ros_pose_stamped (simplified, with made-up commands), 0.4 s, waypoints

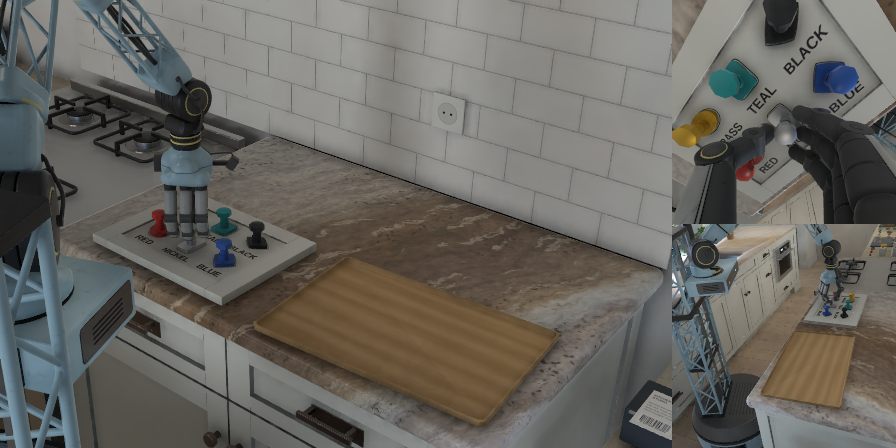R 707 46 983, 0 0 -100, -95 -31 0, 27, tips 0 -24 175, 30 19 176, 0 26 179, -30 18 176. Camera -863 -718 1913, 85 25 -47, 29 -96 2
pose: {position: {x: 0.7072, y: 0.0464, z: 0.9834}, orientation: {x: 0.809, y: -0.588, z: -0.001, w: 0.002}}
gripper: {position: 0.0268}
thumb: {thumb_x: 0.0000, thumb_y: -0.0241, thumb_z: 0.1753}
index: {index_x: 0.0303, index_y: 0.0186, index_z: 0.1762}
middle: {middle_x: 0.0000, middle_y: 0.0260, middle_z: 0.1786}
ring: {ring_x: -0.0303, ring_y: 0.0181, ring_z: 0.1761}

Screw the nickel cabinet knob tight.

pose: {position: {x: 0.7067, y: 0.0442, z: 0.9831}, orientation: {x: 0.571, y: -0.821, z: 0.000, w: 0.005}}
gripper: {position: 0.0121}
thumb: {thumb_x: 0.0000, thumb_y: -0.0158, thumb_z: 0.1722}
index: {index_x: 0.0303, index_y: 0.0185, index_z: 0.1763}
middle: {middle_x: 0.0000, middle_y: 0.0158, middle_z: 0.1756}
ring: {ring_x: -0.0303, ring_y: 0.0189, ring_z: 0.1762}
